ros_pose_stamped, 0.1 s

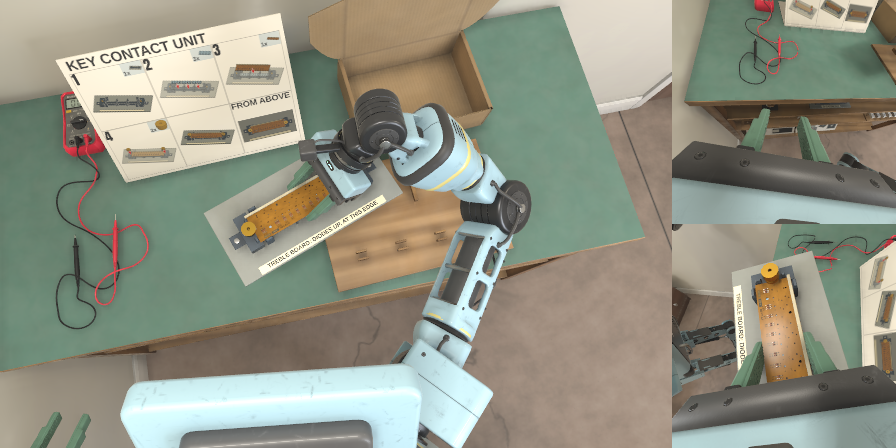R 422 -380 254, 26 60 -76, 93 -38 2, 53. L 534 160 154, 41 -65 -64, -85 -53 -1, 40. Base. Camera 242 -210 1049, 14 -20 -97, -81 -58 1
right_pose: {position: {x: 0.4221, y: -0.3797, z: 0.2543}, orientation: {x: -0.777, y: -0.525, z: -0.293, w: 0.186}}
right_gripper: {position: 0.0528}
left_pose: {position: {x: 0.5339, y: 0.1600, z: 0.1540}, orientation: {x: 0.793, y: -0.439, z: 0.371, w: 0.202}}
left_gripper: {position: 0.0400}
base: {forward: 0.0000, left: 0.0000, turn_left: 0.000}

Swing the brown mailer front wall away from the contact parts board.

right_pose: {position: {x: 0.4196, y: -0.3797, z: 0.2616}, orientation: {x: -0.775, y: -0.525, z: -0.298, w: 0.187}}
right_gripper: {position: 0.0429}
left_pose: {position: {x: 0.5323, y: 0.1613, z: 0.1548}, orientation: {x: 0.793, y: -0.439, z: 0.372, w: 0.202}}
base: {forward: -0.0018, left: -0.0046, turn_left: -0.003}
